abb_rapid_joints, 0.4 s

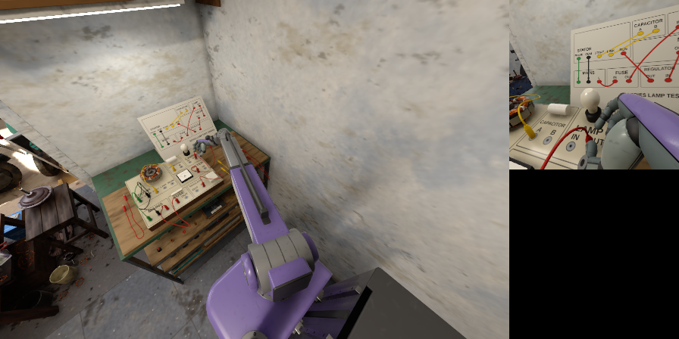R joints 23 79 234 59 -65 -26, 810 -113 941, 0 74 -67, 100 0 0, 6, tips 18 30 104, 18 66 105, 6 35 85, -8 30 76, -18 32 68. Torso joints 697. Base. Head -42 50. Camera 14 119 1673, 48 -43 -76, -67 -74 0
MoveAbsJ [22.8,79.4,234.3,59.1,-65.2,-25.6], vmax, fine, tool0;
g_MoveTo 5.6;
Set_thumb [18.0,29.8,104.2];
Set_index [17.8,65.7,105.0];
Set_middle [6.1,35.1,85.2];
Set_ring [-8.2,29.9,76.0];
Set_little [-18.2,31.9,67.7];
Set_torso [696.8];
Set_base [0.0,0.0,0.0];
Set_head [-42.0,49.6];

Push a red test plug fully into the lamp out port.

MoveAbsJ [25.6,80.9,241.2,58.6,-68.3,-25.7], vmax, fine, tool0;
g_MoveTo 5.7;
Set_thumb [18.7,29.7,104.4];
Set_index [18.2,65.1,104.5];
Set_middle [6.1,35.9,86.8];
Set_ring [-9.2,31.2,77.8];
Set_little [-18.1,32.6,69.7];
Set_base [0.1,0.1,0.0];
